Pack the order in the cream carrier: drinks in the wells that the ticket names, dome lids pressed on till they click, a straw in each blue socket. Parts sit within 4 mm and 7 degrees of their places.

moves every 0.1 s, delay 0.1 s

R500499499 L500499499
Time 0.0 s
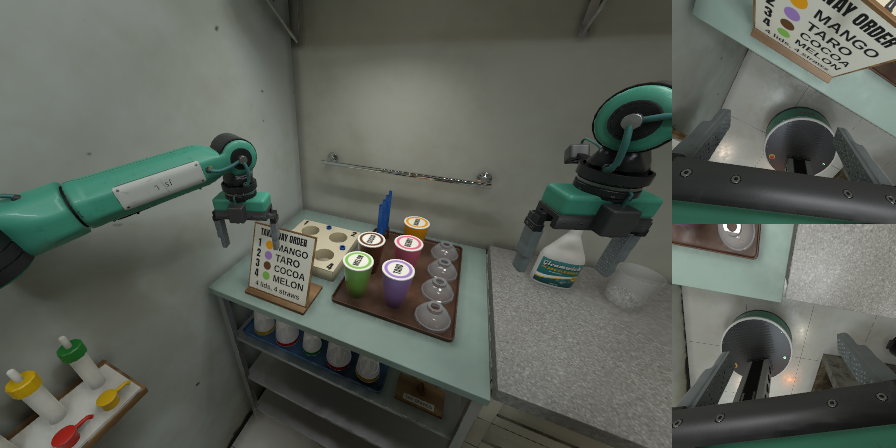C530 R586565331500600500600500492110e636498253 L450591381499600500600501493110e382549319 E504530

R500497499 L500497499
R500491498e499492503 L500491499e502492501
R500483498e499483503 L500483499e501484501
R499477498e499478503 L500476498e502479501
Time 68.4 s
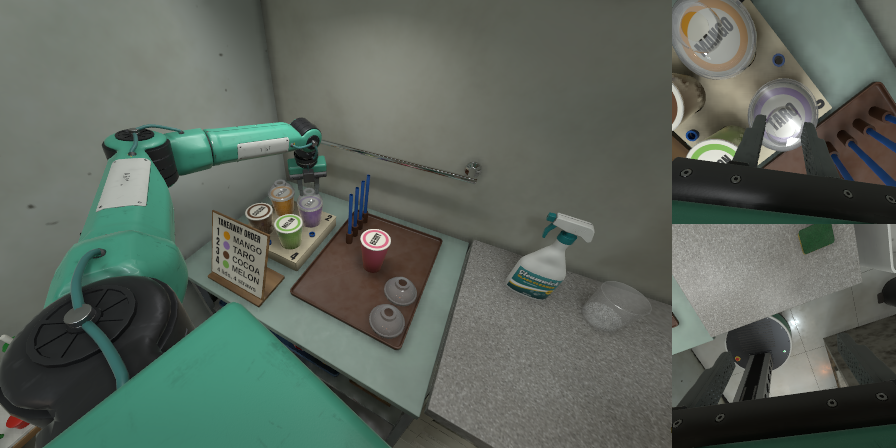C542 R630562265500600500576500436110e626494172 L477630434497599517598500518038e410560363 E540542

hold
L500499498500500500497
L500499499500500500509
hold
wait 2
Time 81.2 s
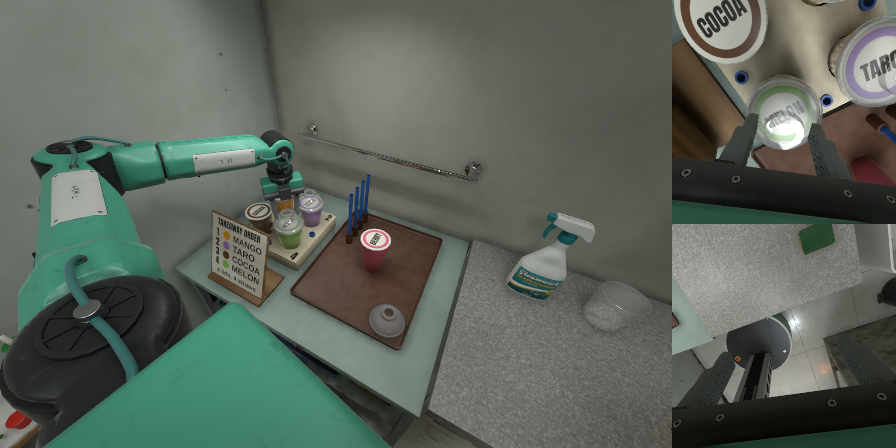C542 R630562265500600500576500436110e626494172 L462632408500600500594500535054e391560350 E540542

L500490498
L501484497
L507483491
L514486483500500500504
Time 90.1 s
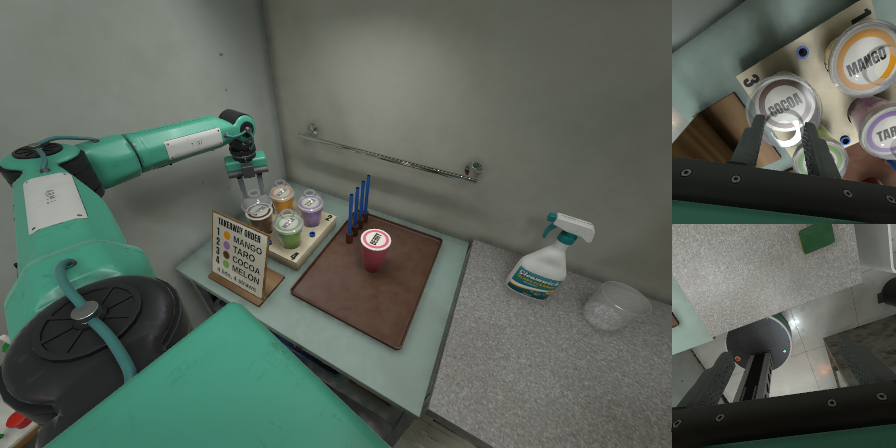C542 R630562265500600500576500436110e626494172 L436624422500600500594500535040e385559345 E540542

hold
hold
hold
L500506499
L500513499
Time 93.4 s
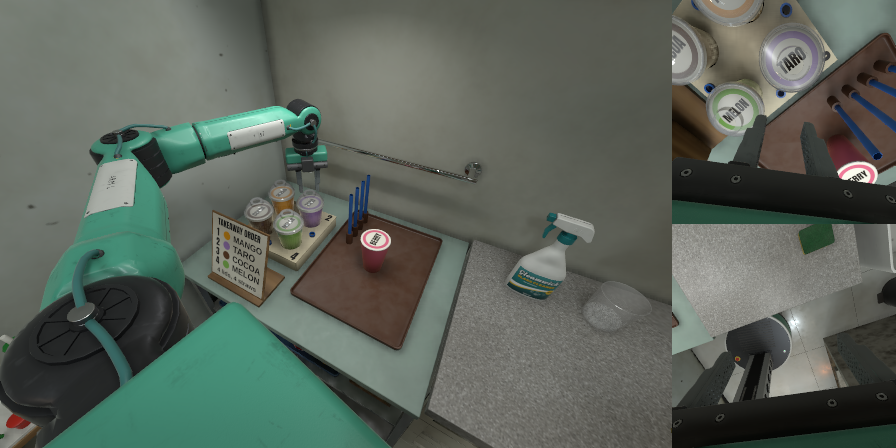C542 R630562265500600500576500436110e626494172 L485616419500600500599500513037e411560363 E540542

L552491495500507500500
L548493495500507500500
L541495495500506499500
L528499496500504499500
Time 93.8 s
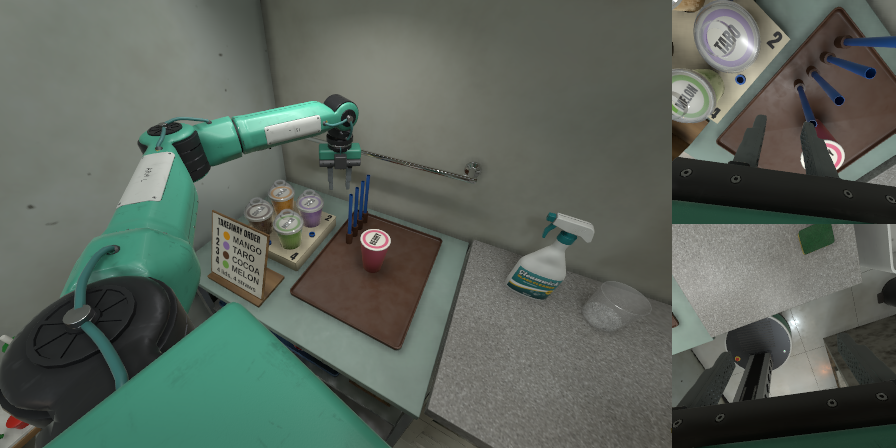C542 R630562265500600500576500436110e625494172 L506613418500600500600500503037e426560369 E540542

L516502498500502500500
L507502499500501500500
hold
L499500499
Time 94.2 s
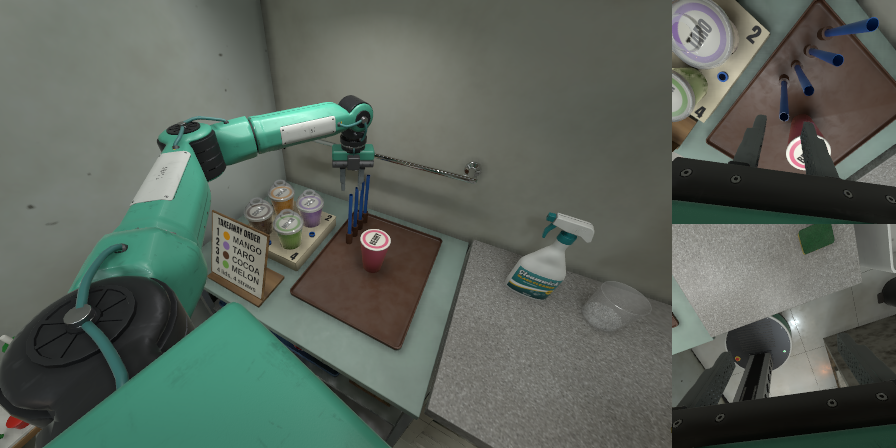C542 R630562264500600500576500436110e625494172 L511614418500600500600500501037e430560370 E540542

hold
hold
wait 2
L498499499
hold
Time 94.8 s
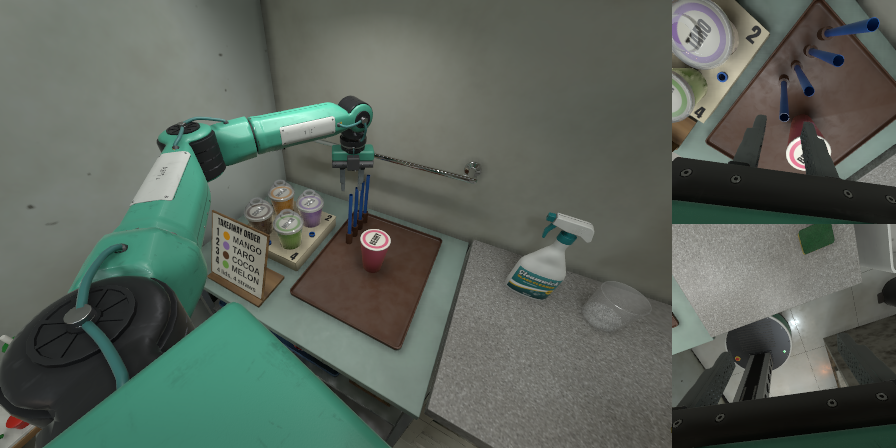C542 R630562265500600500576500436110e626494172 L510614418500600500600500501037e430560370 E540542

hold
L500499498
hold
L500502499
L500508499
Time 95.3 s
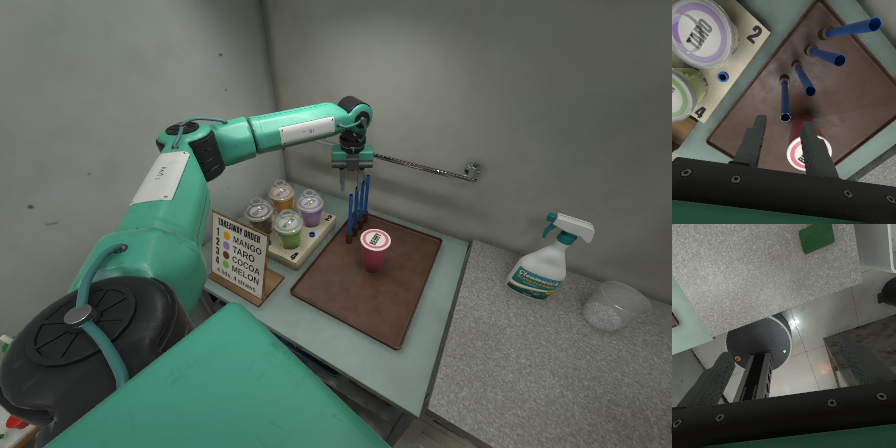C542 R630562265500600500576500436110e626494172 L510615418500600500600500501037e430561370 E540542

L500515498
L500522498
L500525499
L500524499
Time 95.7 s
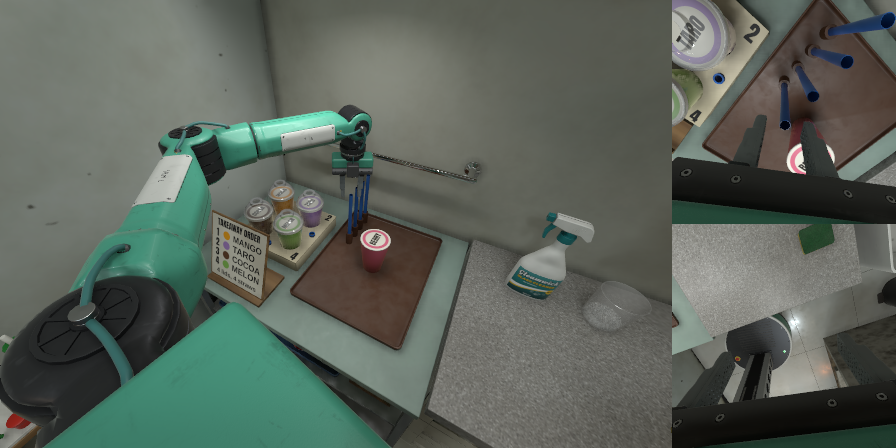C542 R630562265500600500576500436110e626494172 L510623417500600500600500501037e430564370 E540542

L500518499
L500513498
L500507498
hold
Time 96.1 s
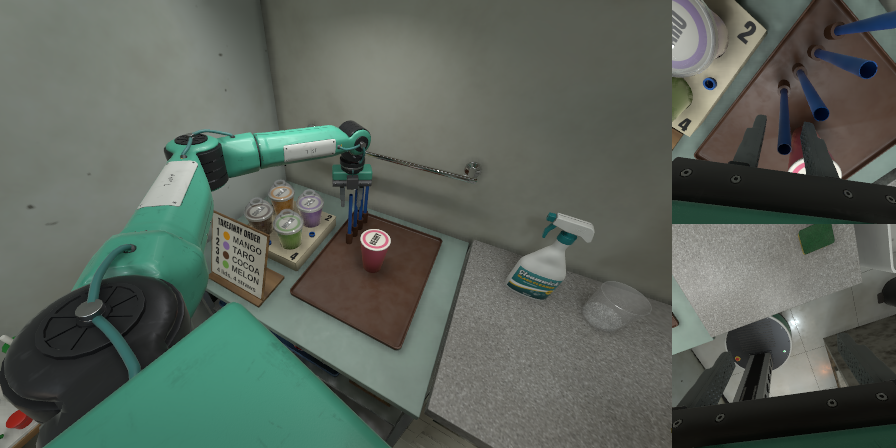C542 R630562264500600500576500436110e626494172 L511631417500600500600500501037e431566370 E540542

L499499499
L499499499500500500472
hold
hold
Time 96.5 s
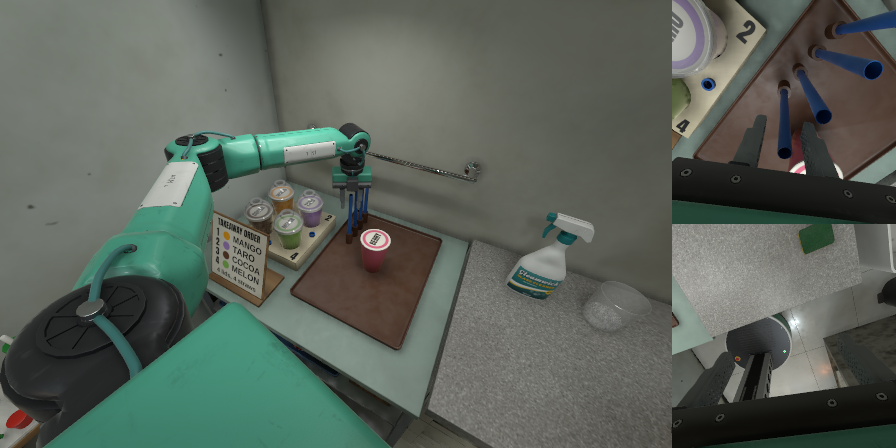C542 R630562265500600500576500436110e626494172 L510631417500600500600500501019e431566370 E540542

hold
hold
L500499499501500500497
hold
hold
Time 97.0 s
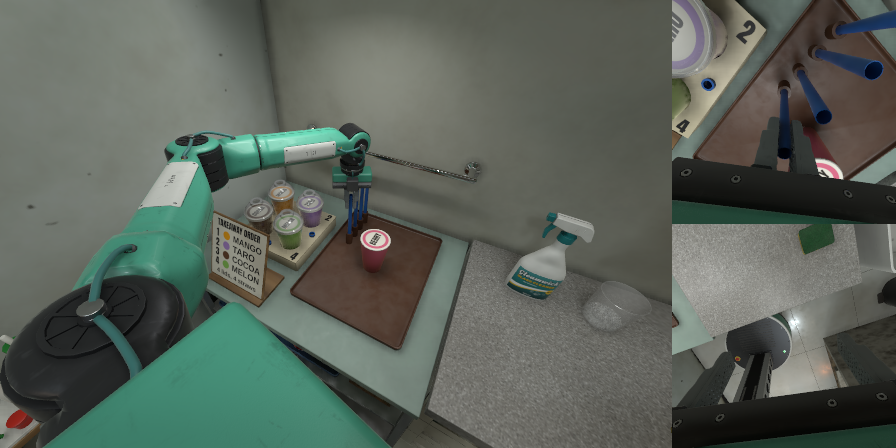C542 R630562265500600500576500436110e626494172 L511631417500600500600500501011e431566370 E540542

hold
L499491499
L499482499
L500472499
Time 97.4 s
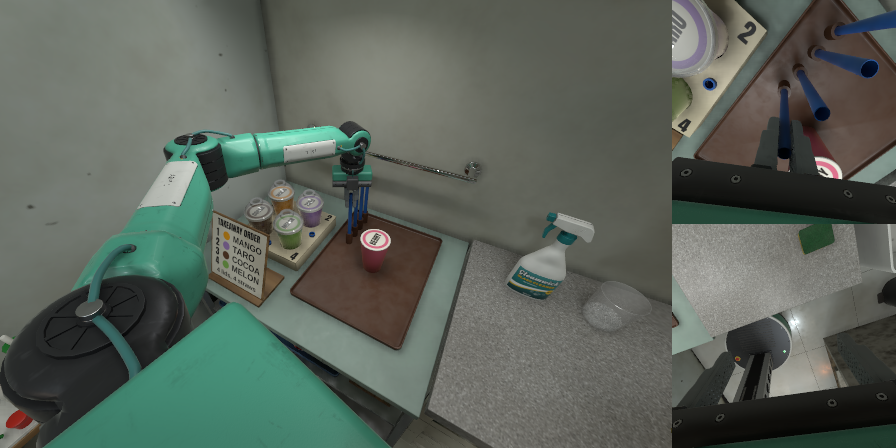C542 R630562264500600500576500436110e626494172 L510627417500600500600500501011e430565370 E540542

L499466498
L496464498e498486500
L491465498e494484499
L480465496500499500500e486487497
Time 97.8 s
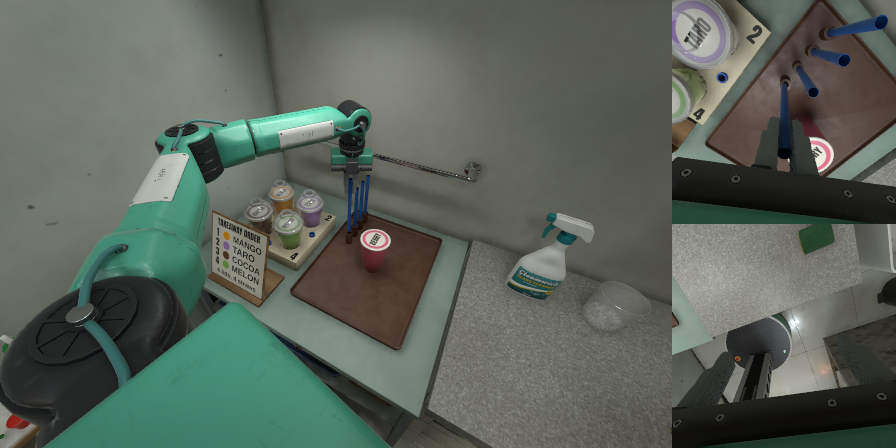C542 R630562264500600500576500436110e625494172 L509613417500600501600500501011e428559370 E540542

L469465494499497500500
L462466493500497500500
L460467493500497500500
L459468493500497500500
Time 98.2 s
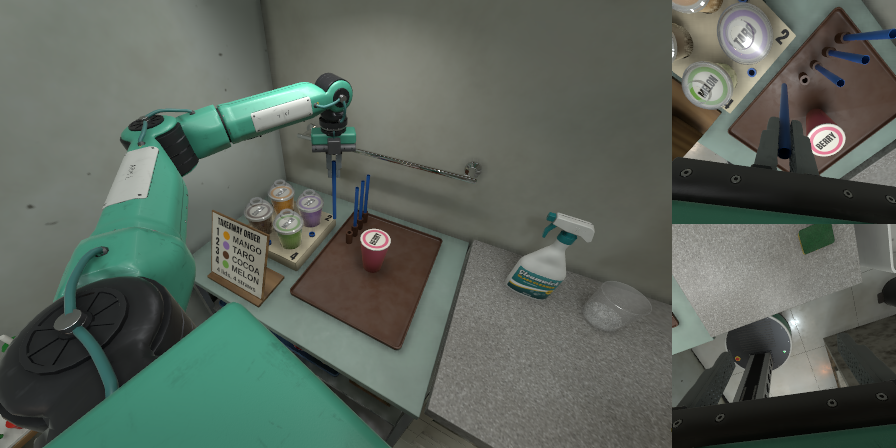C542 R630562264500600500576500436110e626494172 L494598415500600500600500506011e415555365 E540542

L458470492500497500500
L456473492500497500500
L454476491499497501500
L453481490499497501500
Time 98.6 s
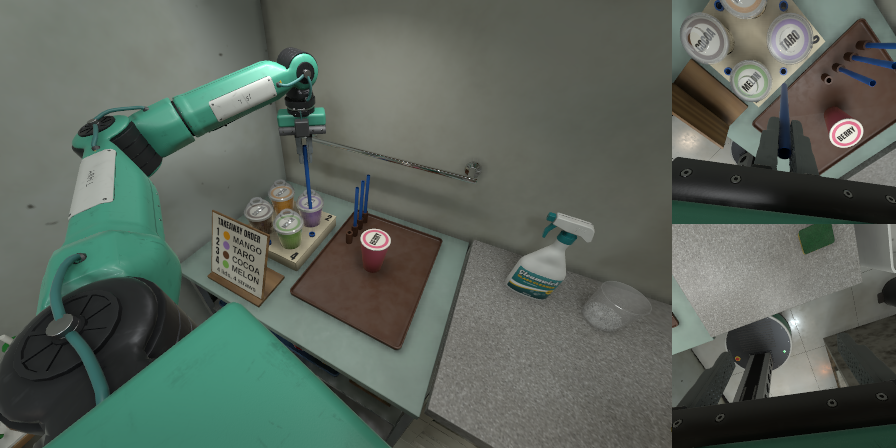C542 R630562265500600500576500436110e626494172 L474586412500600500599500510011e402554358 E540542

L452488490500497500500
L451497490500497500500
L451505489500496500500
L457514490500496500500
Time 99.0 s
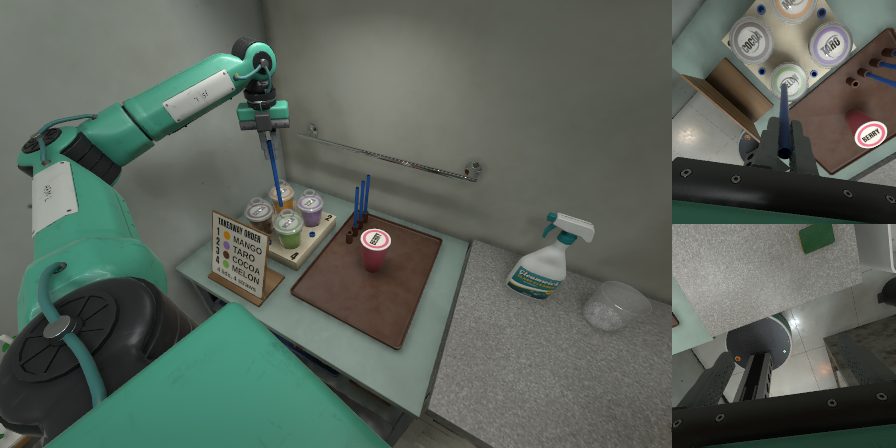C542 R630562265500600500576500436110e626494172 L453585407500600500599500516011e387556347 E540542

L467520491500497501500
L481524494
L493525497
L499521499
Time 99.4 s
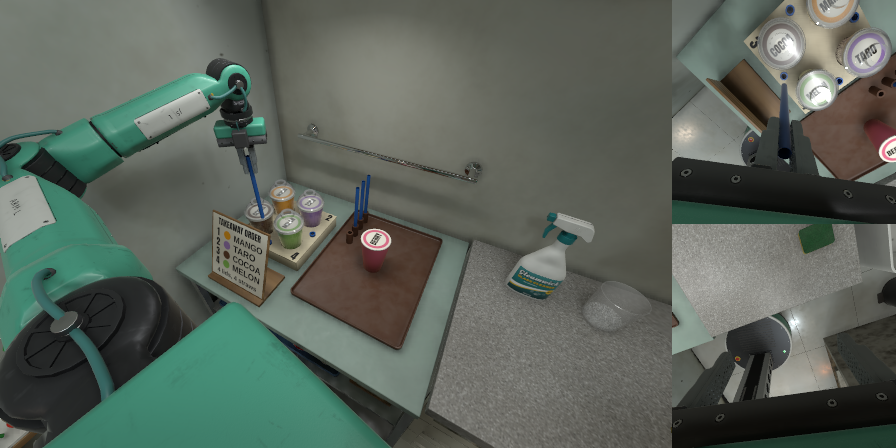C542 R630562265500600500576500436110e626494172 L444595405500600500598500518011e380557340 E540542

L500514499
L500506498
hold
L500499498
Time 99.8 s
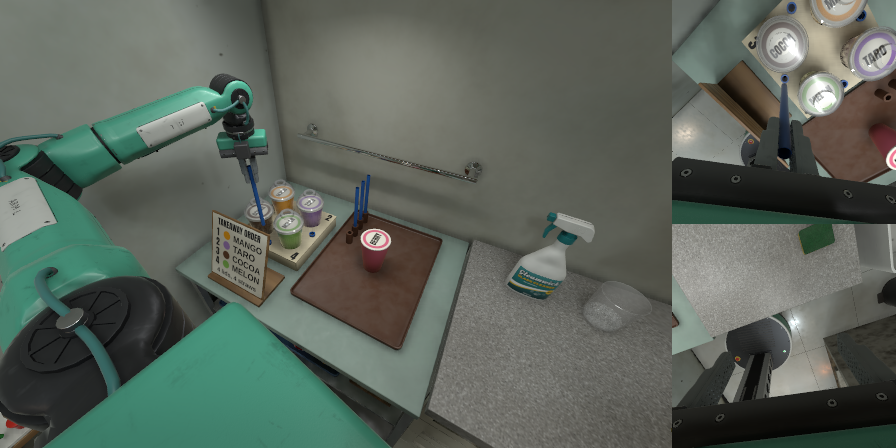C542 R630562265500600500576500436110e626494172 L443599405500600500598500518011e380557339 E540542

hold
hold
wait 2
L501498499
hold
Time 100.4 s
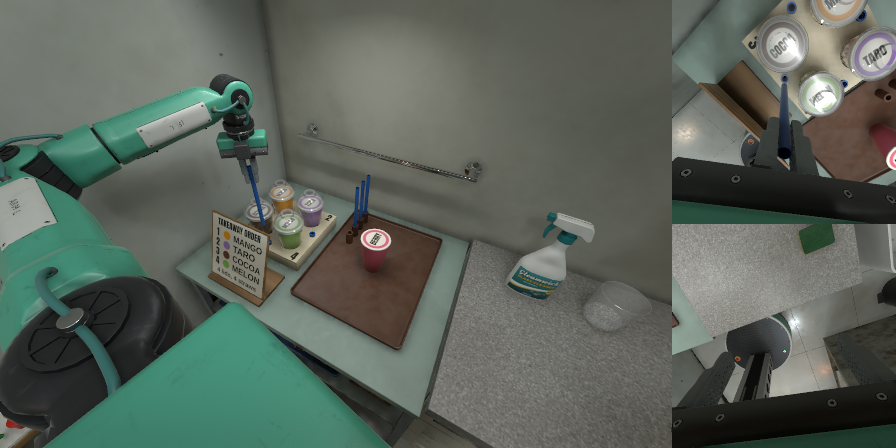C542 R630562265500600500576500436110e626494172 L443599405500600500598500518011e380557339 E540542

hold
hold
L500507498
L500517498
L500528498
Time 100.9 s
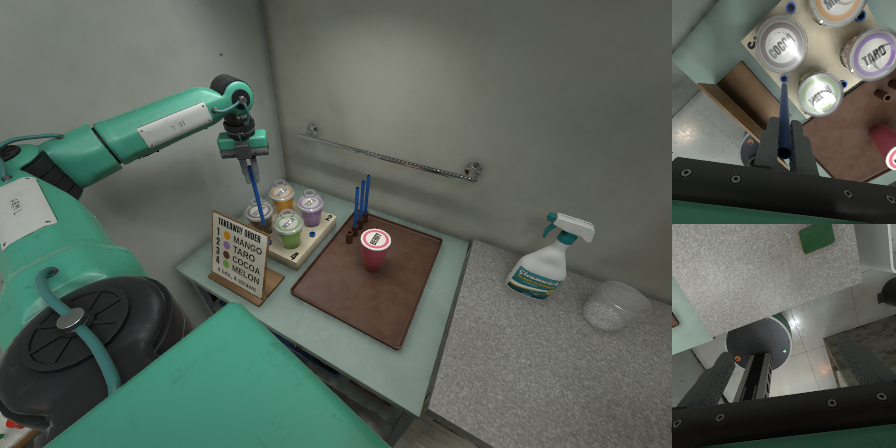C542 R630562265500600500576500436110e626494172 L444602405500600500598500518011e379557339 E540542

L501534498
L501530498
L500522498
L500515498
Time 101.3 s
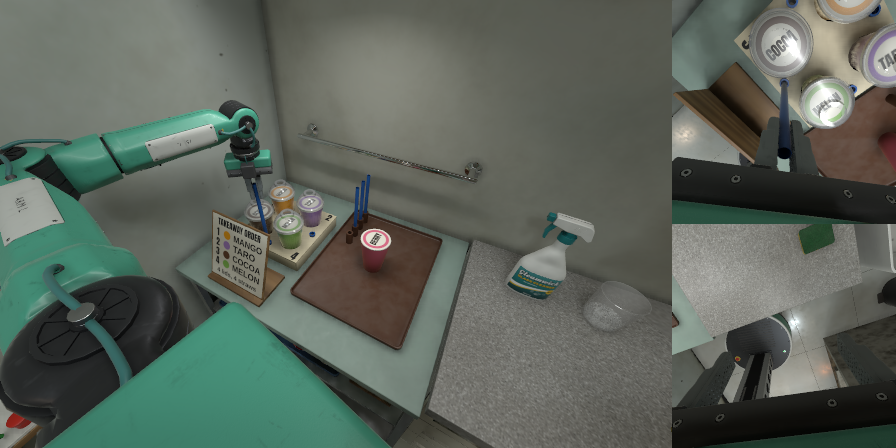C542 R630562265500600500576500436110e626494172 L444615405499600500598501518011e379558338 E540542

L500510498
hold
hold
hold
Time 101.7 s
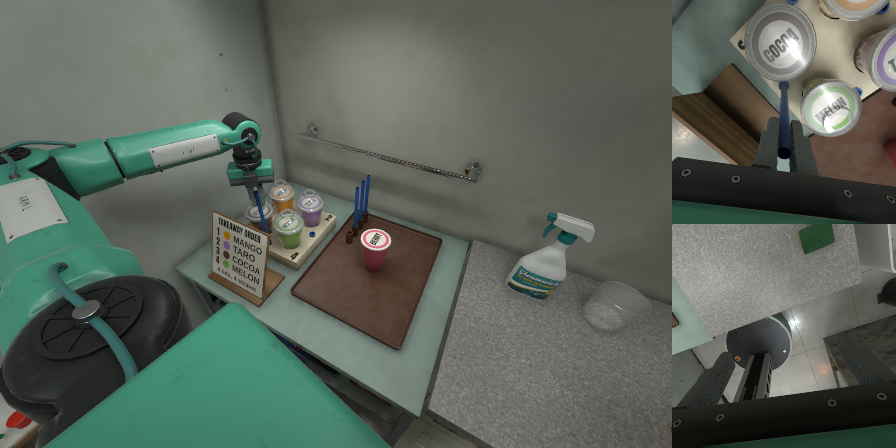C542 R630562265500600500576500436110e626494172 L444619405500600500598500518011e379558338 E540542

L500506499
L500513499
L500519499
L500521499
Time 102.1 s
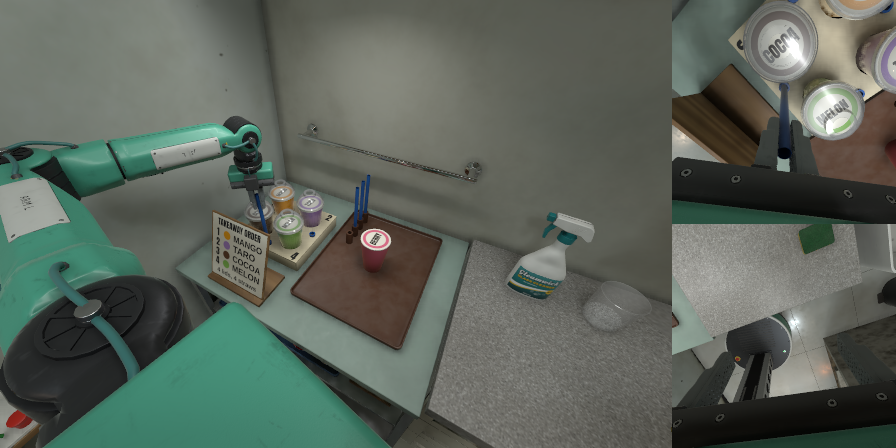C542 R630562265500600500576500436110e626494172 L444623405500600500598500518011e380558339 E540542

L500518498
L500511498500500499515
L500504498
hold
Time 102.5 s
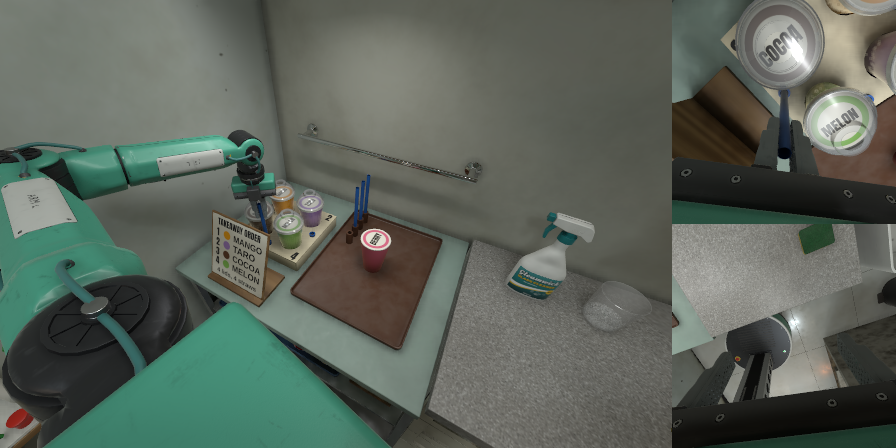C542 R630562265500600500576500436110e626494172 L444631405500600500598500518023e380558339 E540542

hold
hold
L500499499
hold
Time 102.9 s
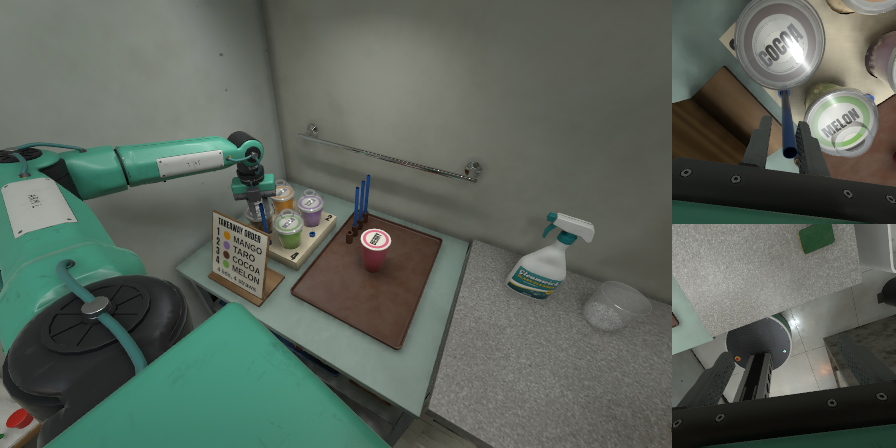C542 R630562265500600500576500436110e626494172 L444631405500600500598500518026e380558339 E540542

hold
hold
hold
hold
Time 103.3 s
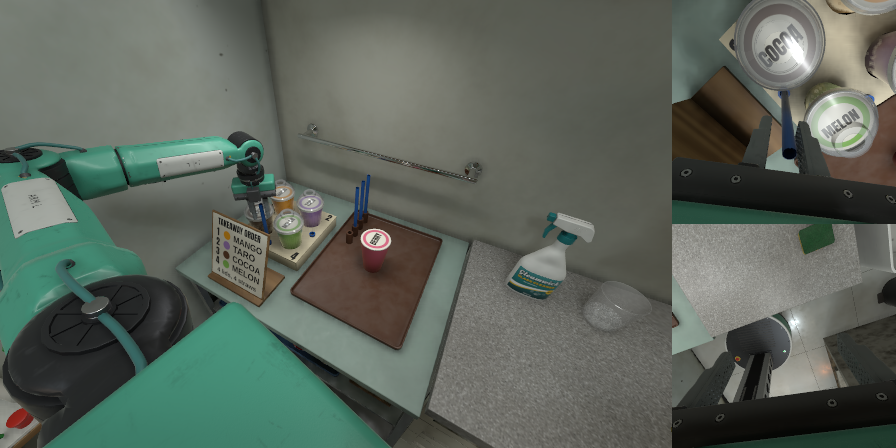C542 R630562265500600500576500436110e626494172 L444631405500600500598500518026e380558339 E540542

L500490499
L500480499
L500471498
L502467498
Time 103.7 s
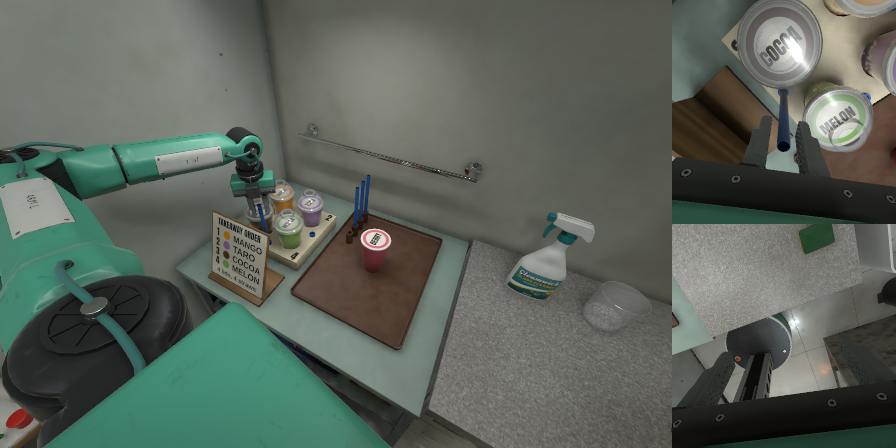C542 R630562265500600500576500436110e626494172 L444625405500600500598500518026e379558338 E540542

L509470501
L520476504500501500504
L534484508500503501500
Re500499502 L545489512500504501503e531499530
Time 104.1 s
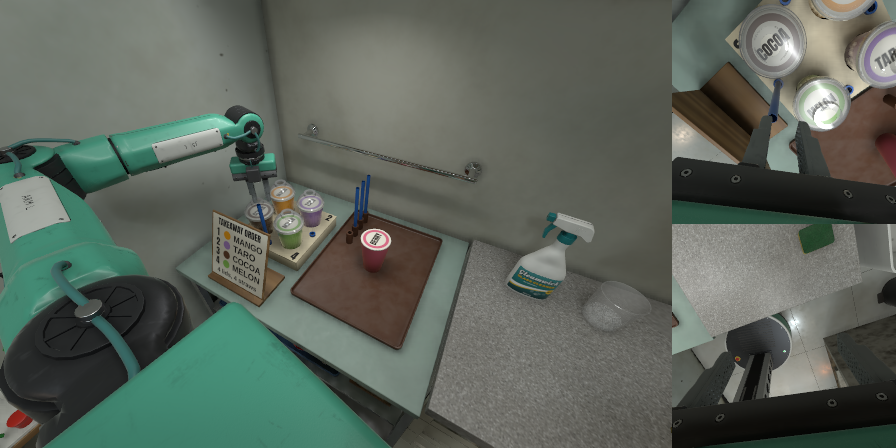C542 R630562265500600500576500436110e626494172 L450614407500600500599500517030e385558344 E540542

L550493513500504500500
L551494514501503500500
L551498513500503500500
L551498513500503499500
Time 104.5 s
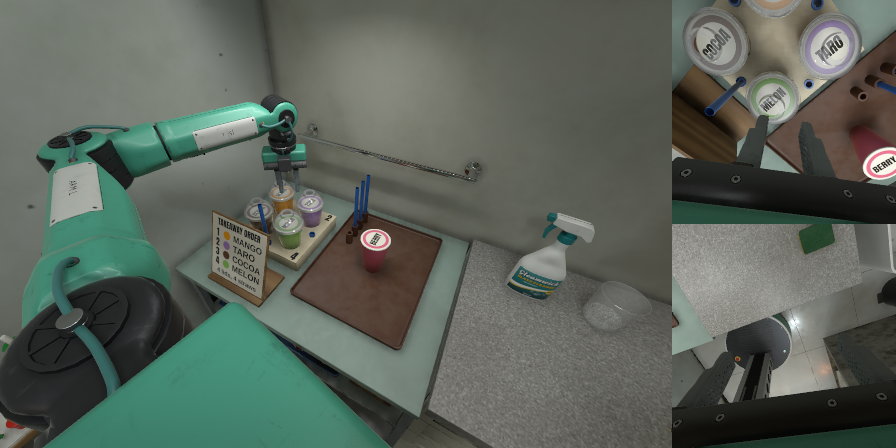C542 R630562265500600500576500436110e626494172 L471612413499600500599501512033e401558357 E540542

L551499513500503499500
L551499514501503500503
L551499514501504500500
L550500514501504500500e550498518
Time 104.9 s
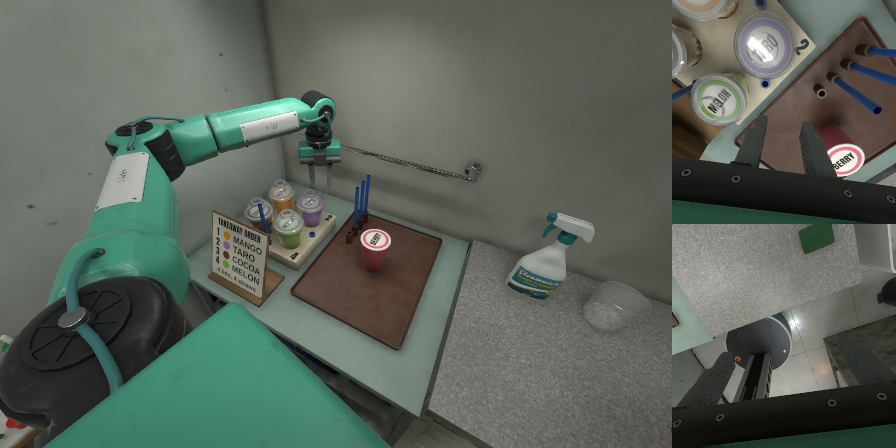C542 R630562265500600500576500436110e626494172 L494612420500600500600500507036e421558367 E540542

L546501512501503500500e548498515
L539502510500503500500e542501510
L527504507e531502506
L515504504501501499500
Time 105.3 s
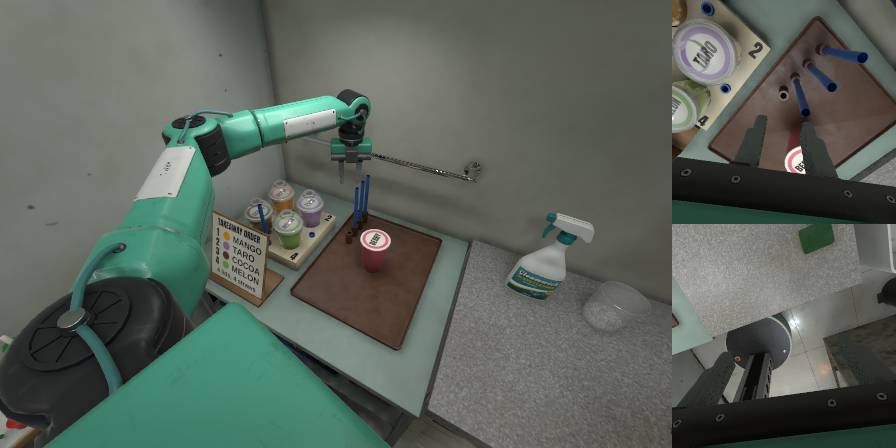C542 R630562264500600500576500436110e625494172 L513613426499600499600501502036e438558372 E540542

L506503501
hold
hold
hold
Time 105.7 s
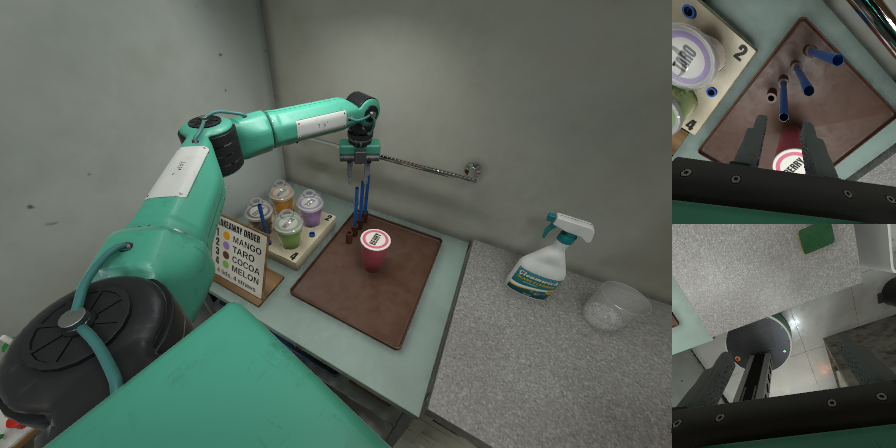C542 R630562264500600500576500436110e625494172 L516614427500600500600500501036e440558372 E540542

hold
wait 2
L498498499
hold
hold
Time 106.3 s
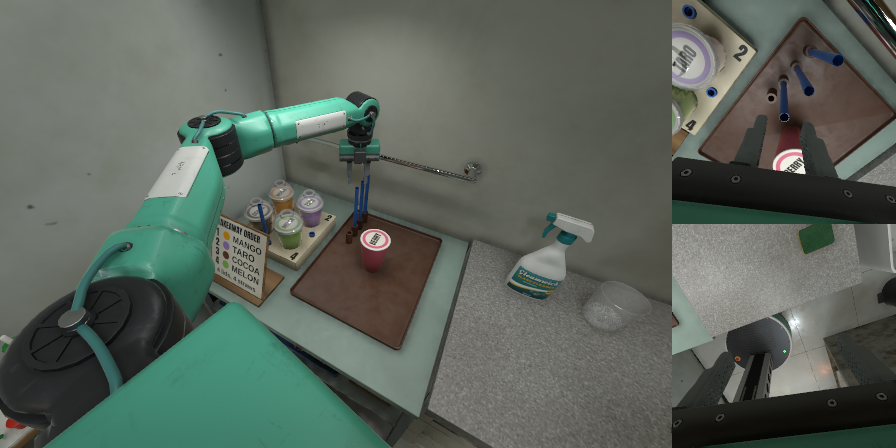C542 R630562264500600500576500436110e625494172 L515614427500600500600500501036e439558372 E540542

hold
L500505498
L500512498
L500520499
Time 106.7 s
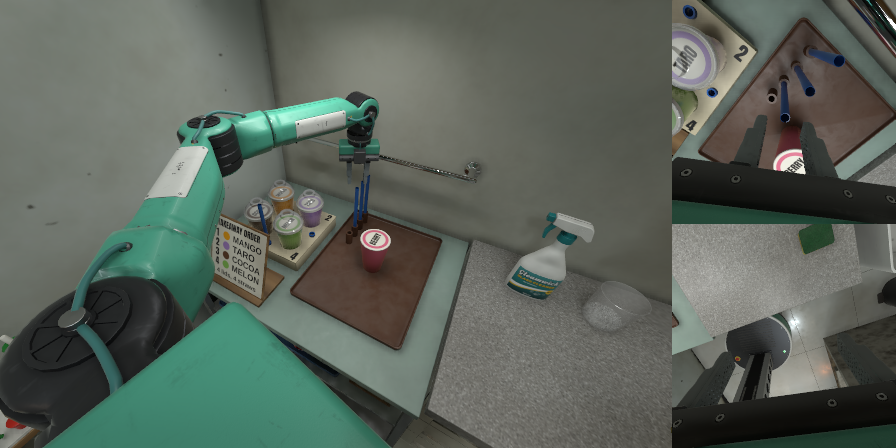C542 R630562264500600500576500436110e625494172 L515616427500600500600500501036e439559372 E540542

L500525499
L500525499
L499521499
L499516498
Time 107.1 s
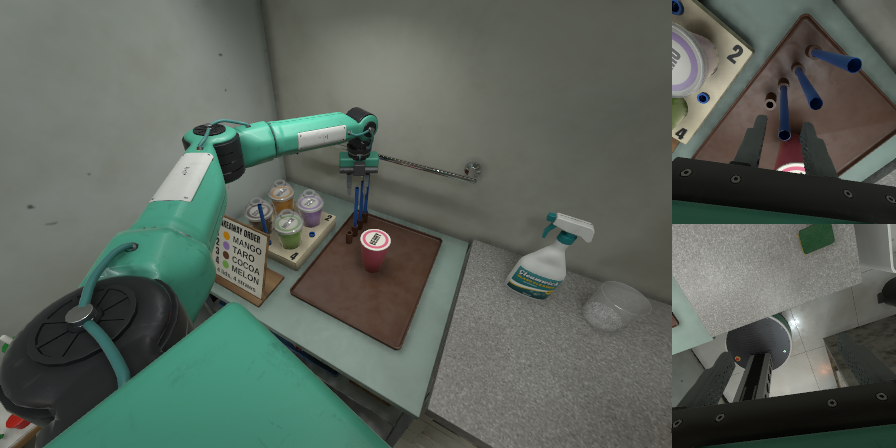C542 R630562264500600500576500436110e625494172 L516627427500600500600500501036e440563372 E540542

L499510498
L500504499
L500500499
hold
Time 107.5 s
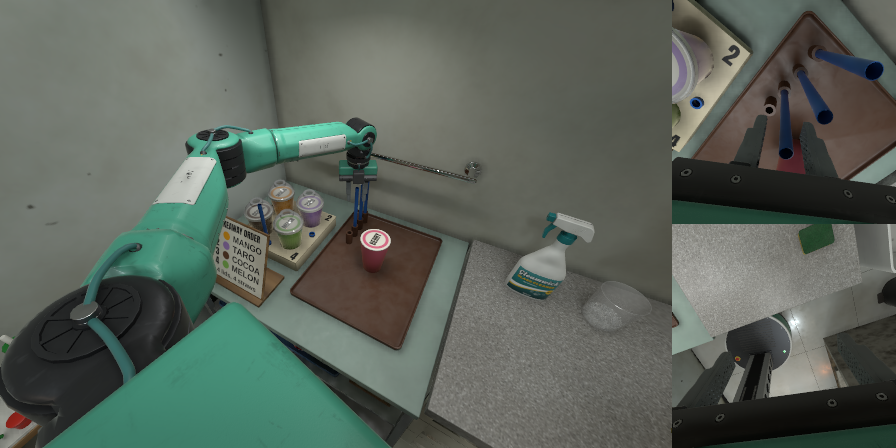C542 R630562264500600500576500436110e625494172 L515631427500600500600500501036e440565372 E540542

L500499499500500500473
hold
hold
hold
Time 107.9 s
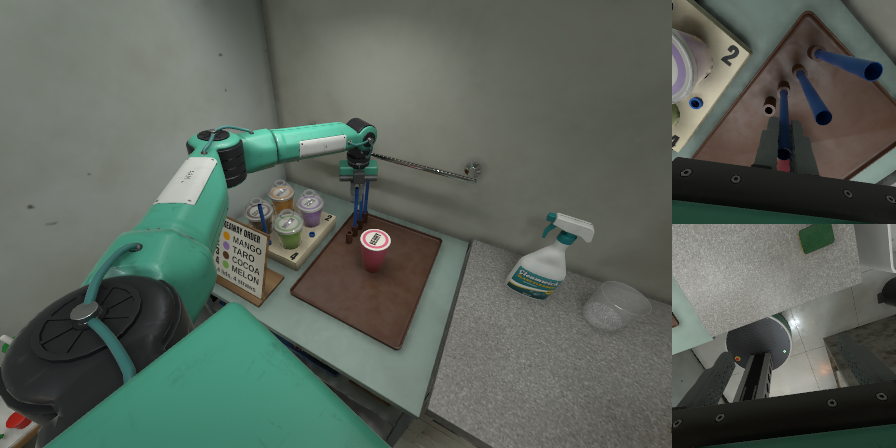C542 R630562264500600500576500436110e625494172 L516631427500600500600500501011e440565372 E540542

hold
L499498498500500500497
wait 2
L500499499
L500498499
L500491499
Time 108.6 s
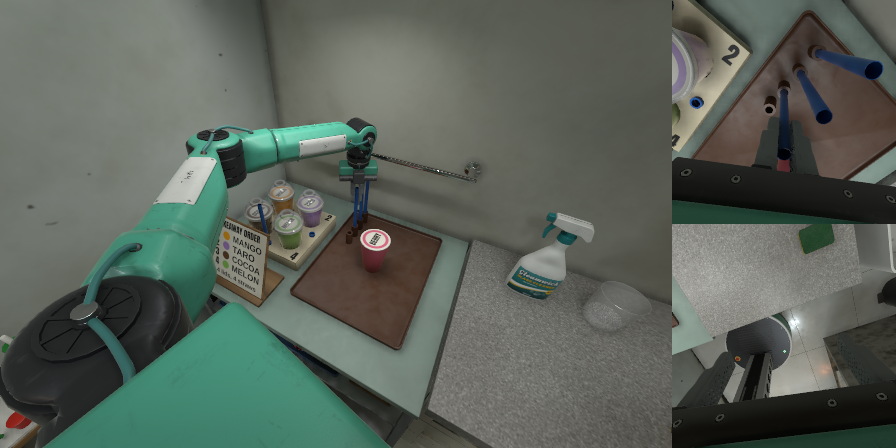C542 R630562264500600500576500436110e625494172 L516631427500600500600500501011e440565372 E540542

L499481499
L499470499
L498464498
L494464497
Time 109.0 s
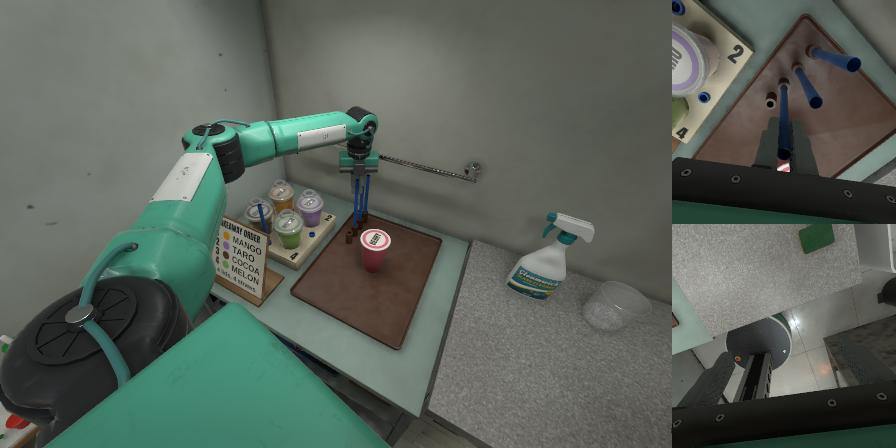C542 R630562264500600500576500436110e625494172 L515619426500600500600500501011e439561372 E540542

L487467495
L475468491
L464467488
L457468486
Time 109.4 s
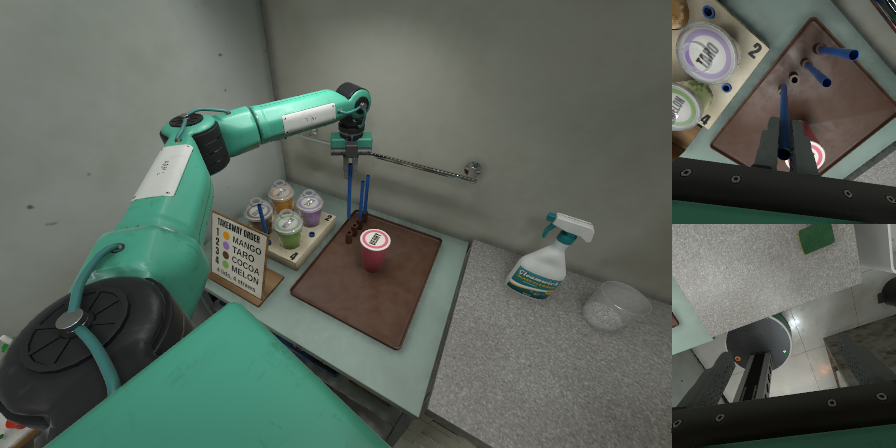C542 R630562264500600500576500436110e625494171 L505605423500600500600500501011e428556370 E540542

L455469485
L456472485
L458476486e468493486
L464483488
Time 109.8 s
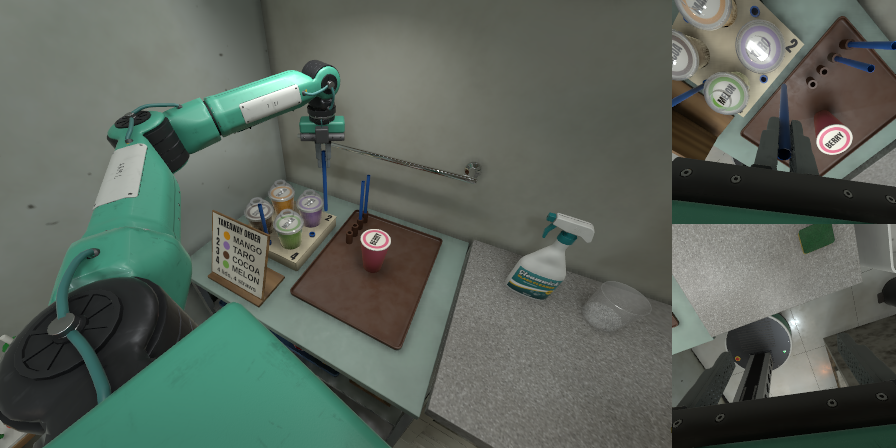C542 R630562265500600500576500436110e626494172 L486593417500600500600500501011e412553363 E540542

L472491490
L485505494
L494517497
L499519499
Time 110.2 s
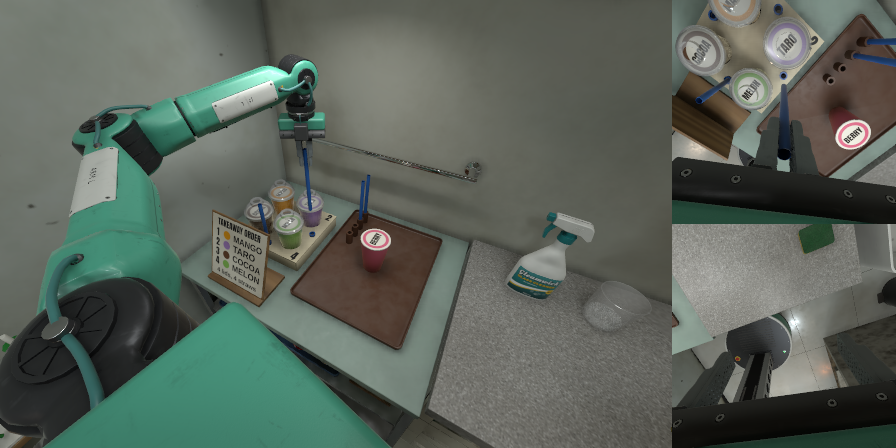C542 R630561265500600500576500436110e626494172 L479595415500600500600500501011e405554360 E540542

L500515499
L500508499
hold
hold
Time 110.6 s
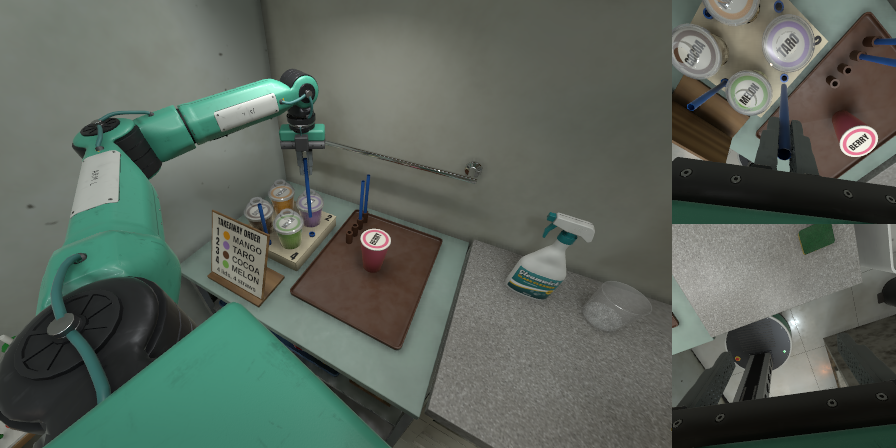C542 R630562265500600500576500436110e626494172 L479599415500600500600500501011e404555360 E540542

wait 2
L500499498
L500503498
L500511499
L500522499
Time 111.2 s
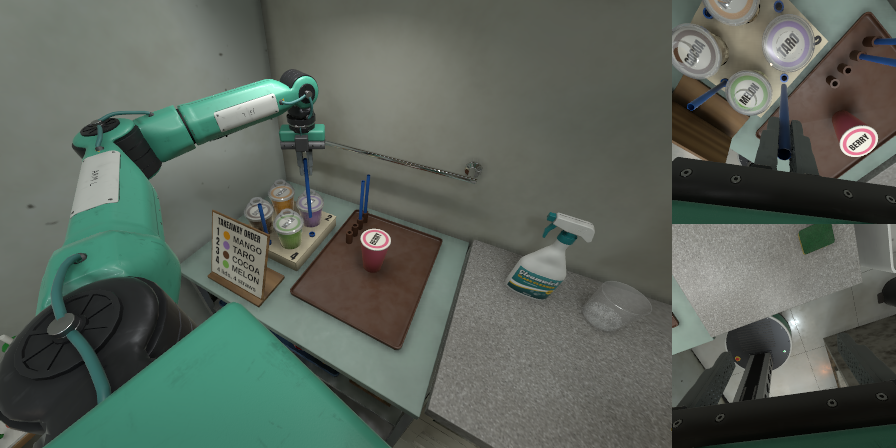C542 R630562265500600500576500436110e626494172 L479601415500600500600500501011e404555360 E540542

L500532499
L500533499
L500527499
L500518498
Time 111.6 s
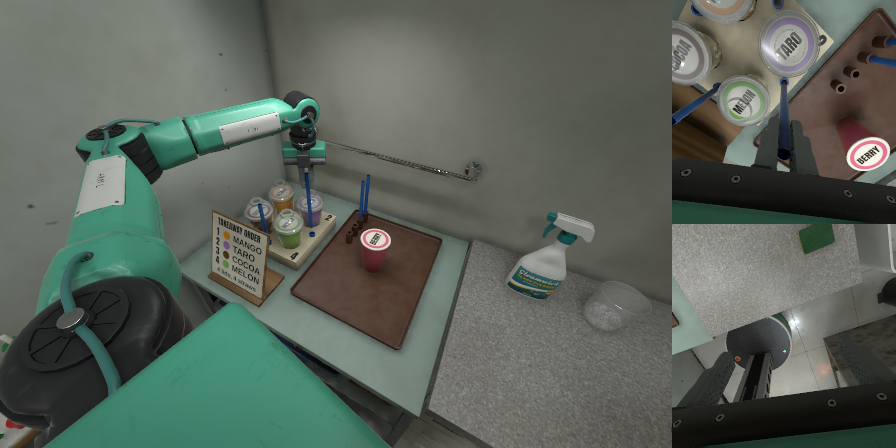C542 R630562265500600500576500436110e626494172 L479614415500600500600500501011e404559359 E540542

L501512498
L500506498
L500502499
hold
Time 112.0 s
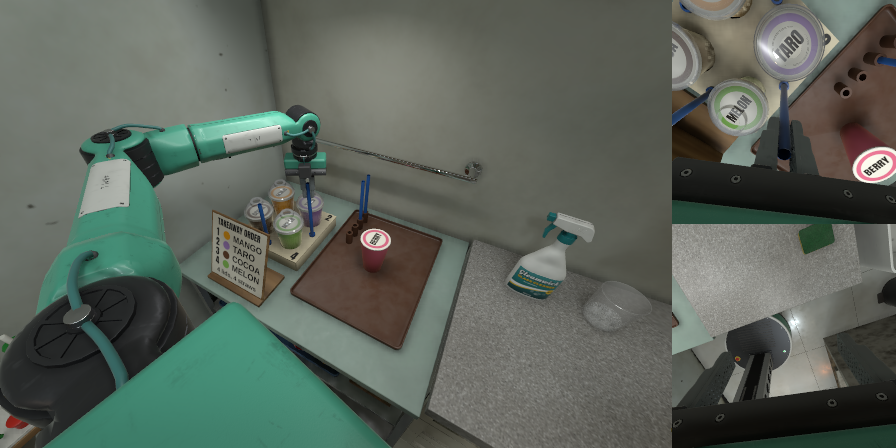C542 R630562265500600500576500436110e626494172 L479619415500600500600500501011e404559359 E540542

hold
hold
L500505498
L500513498
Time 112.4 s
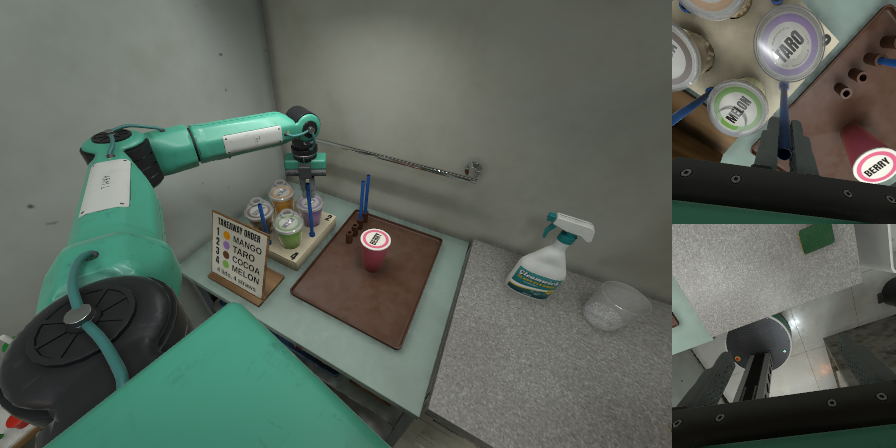C542 R630562265500600500576500436110e626494172 L479620415500600500600500501011e404560360 E540542

L500519499e503501502
L499521499
L500517499
L500512499500500500515
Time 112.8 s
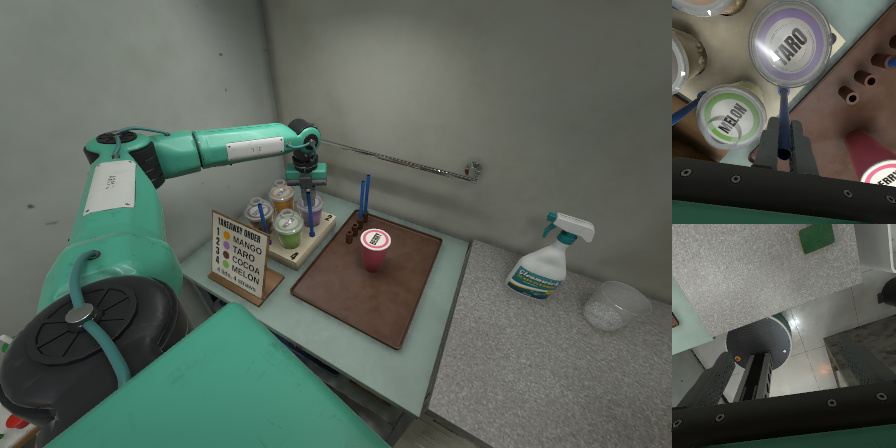C542 R630562265500600500576500436110e626494172 L479629415500600500600500501011e405561360 E540542

hold
hold
hold
hold
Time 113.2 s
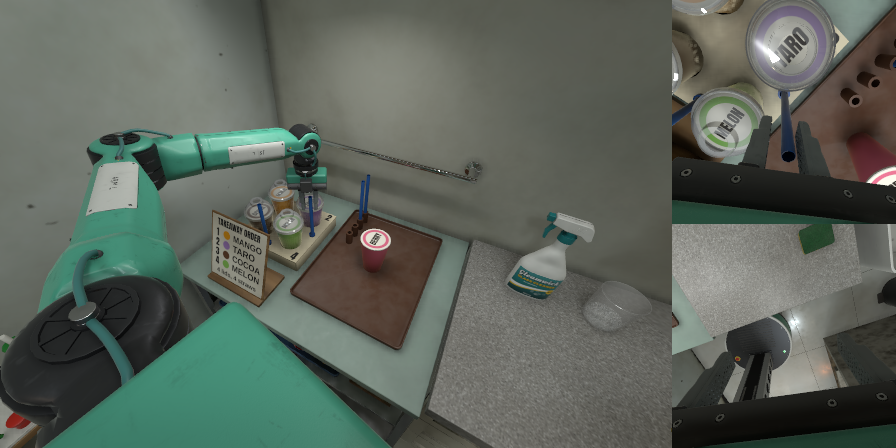C542 R630562265500600500576500436110e626494172 L479631415500600500600500501026e405561360 E540542

hold
hold
hold
hold
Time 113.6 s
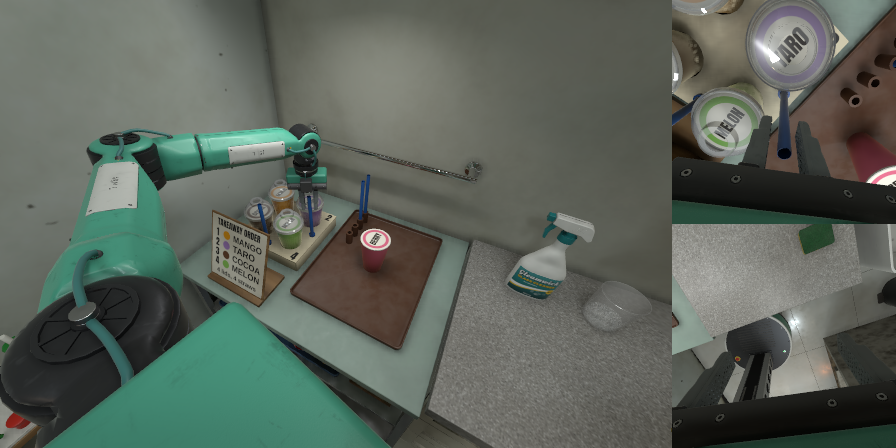C542 R630562265500600500576500436110e626494172 L479630415500600500600500501026e405561360 E540542

hold
hold
hold
hold
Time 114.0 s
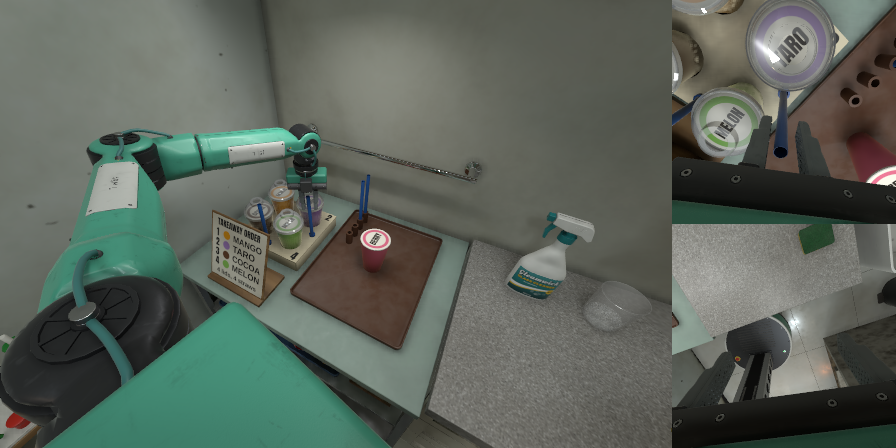C542 R630562265500600500576500436110e626494172 L479630415500600500600500501026e405561360 E540542

hold
hold
hold
hold
